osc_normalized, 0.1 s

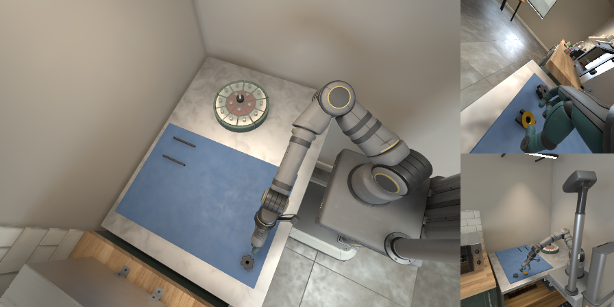R 329 313 35, 0 0 -100, 8 100 0, 25, tips 13 13 90, 13 66 91, 6 36 62. Base. Camera 342 320 855, 24 -28 -93, -90 -43 -10

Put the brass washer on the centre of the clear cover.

[0.003, 0.000, -0.047, 0.000, 0.000, 0.000, 0.38, 0.000, 0.000, 0.000, 0.000, 0.000, 0.000, 0.000, 0.000, 0.000, 0.000, 0.000, 0.000]
